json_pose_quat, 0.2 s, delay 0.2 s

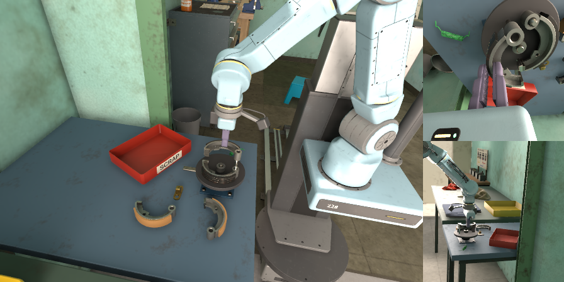R 192 -399 887, 0 1 -100, 100 1 0, 8. Camera 703 -364 1273, -79 -11 -61, -18 98 6
{"arm": {"position": [0.192, -0.399, 0.887], "rotation": [0.004, -0.705, -0.709, -0.001], "gripper": 0.008}}

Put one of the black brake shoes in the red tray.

{"arm": {"position": [0.178, -0.450, 0.917], "rotation": [0.003, -0.706, -0.709, -0.001], "gripper": 0.000}}
